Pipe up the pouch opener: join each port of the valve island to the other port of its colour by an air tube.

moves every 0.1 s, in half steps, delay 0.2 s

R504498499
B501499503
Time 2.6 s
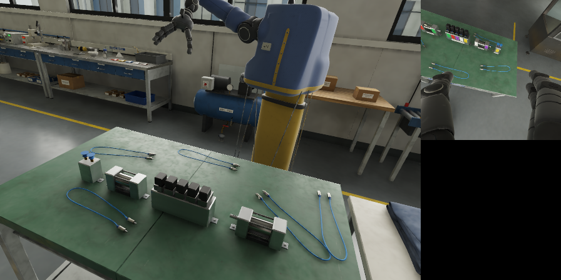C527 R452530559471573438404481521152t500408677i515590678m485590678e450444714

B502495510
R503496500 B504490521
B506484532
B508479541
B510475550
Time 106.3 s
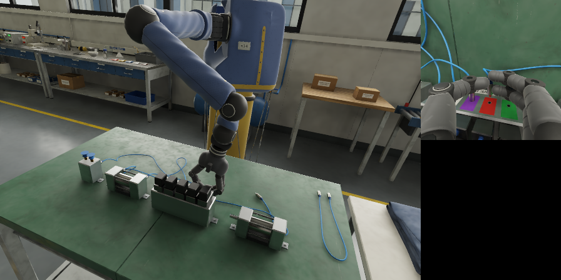C527 R502646422480598505590521461000t500486659i515504661m485513661e442507469

R495496488
R497498487
R495496486
R494496484t500515490i500488492m500487493
R493496480t500517489i500486491m500485492
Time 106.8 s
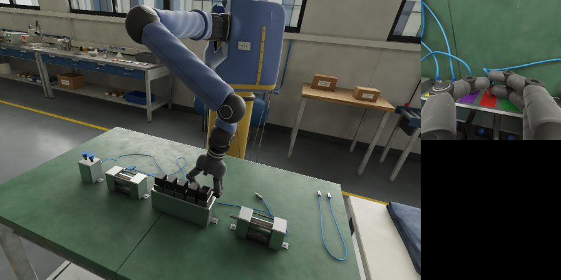C527 R501645419480598505590521461000t500486659i515504661m485512660e442507469

R493498480t500519487i500484489m500483490
R493496480t500522485i500482488m500482489
R494496481t500524483i500481486m500480488
R497496487t500525482i500480486m500479487
R499496493
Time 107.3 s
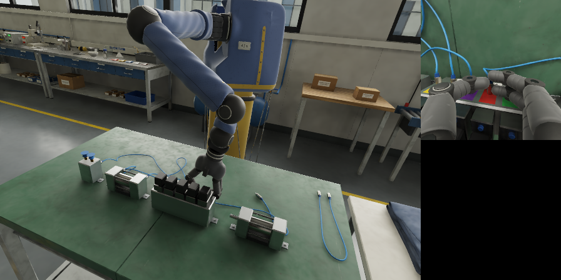C527 R500645418479598504590521462000t500486659i515503661m485512661e443507469

hold
R499496493
hold
hold
R500496497t500522484i500484487m500481488
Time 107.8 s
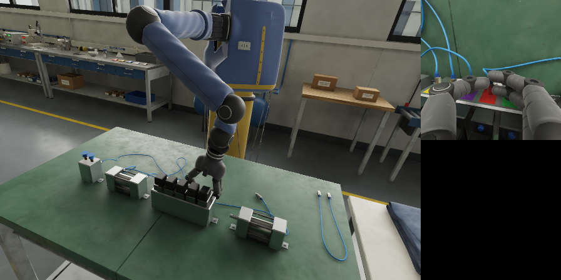C527 R500645418479598504590521462000t500486659i515503661m485512661e442507469

R503496500t500511492i500497494m500492494
Rt500496499i500512498m500504498e507498496
Rt500491501i500517500m500509500
R503494500t500490501i500517500m500510500
R501494501t500492500i500511501m500509501
R503488503501502499500t500497499i500504500m500506500
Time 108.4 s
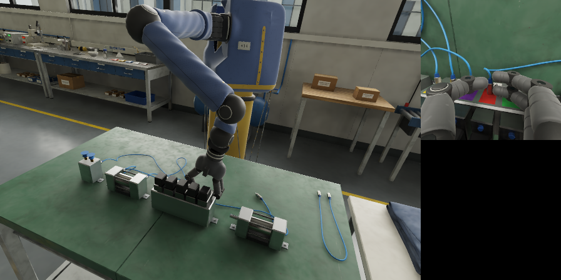C527 R501645418479598504590521461016t500479659i515518660m485518660e443506469

R502480506t500500499
R509464519t500501500i500499500
R516454536500496500500
R531456550499470496500m500498500
R539468553496442490500m500497500e469470517
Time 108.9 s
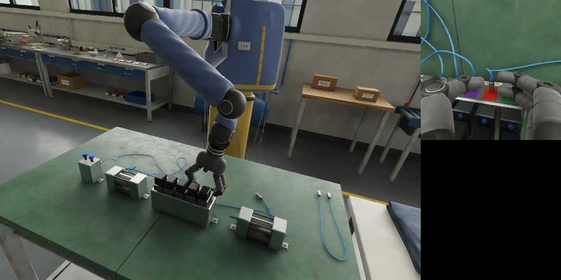C527 R503638422480598504591520464024t500477659i515521660m485524660e440503470

R544480544491422490500
R546488528485414489500
R546494516482410492500
R543496510479410494500e466496519
R542498508480410502500e474494515
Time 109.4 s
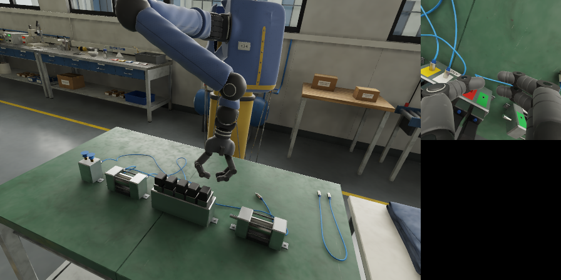C527 R513635430492598485595512527022t500477659i515521660m485521660e431497475

R542498508481408506500e482494510
R542498505485408513500e497492503
R540498502489410518500e512486495
R540498502491410524500e526482487
R540498502493410525500e534482484
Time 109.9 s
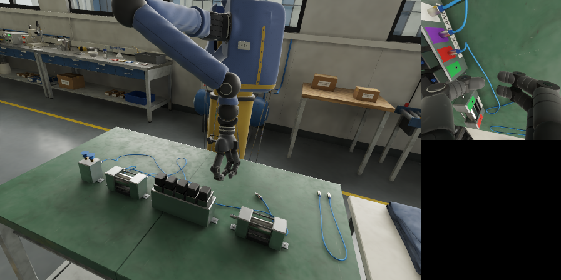C527 R525635431505595470535527590022t500477659i515521660m485521660e431494475

R541498501494410527500e538480482
R538498501494412527500e536484484
R540500502494412527500e519522488
R540500502495412528500e506544492
R540502502502410530500e531524483
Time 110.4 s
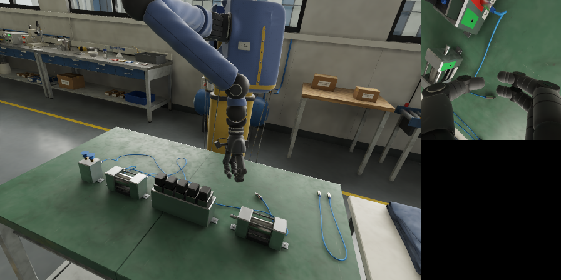C527 R534635431506595469459531586022t500477659i515521660m485521660e441490471

R543500500507412532500e550512478
R547500499509414532500e563508474
R547502501515414532500e581490471
R547504499519414531500e588504470
R548506500521416530500e588514473
